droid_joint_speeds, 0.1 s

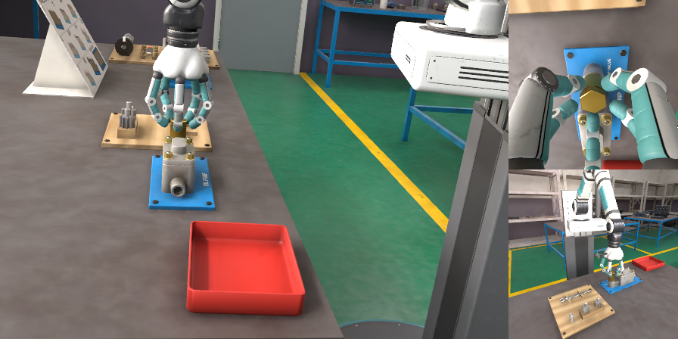R joints -6 41 105 0 34 -130, 580 59 102, 0 -1 -100, -73 69 -1, 43, tips 0 -29 146, 28 -9 146, 18 24 146, -17 24 147, -27 -9 146. Torso joints 715. Camera 346 1198 441, 6 -94 -35, -99 -10 9

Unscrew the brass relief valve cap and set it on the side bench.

[0.00, 0.00, -0.01, -0.04, 0.01, 1.97, 0.73, 0.000, 0.000, 0.000, 0.000, 0.000, 0.000, -0.006, -0.011, 0.008, 0.000, 0.000, 0.000, -0.001, 0.005, 0.010, 0.000]
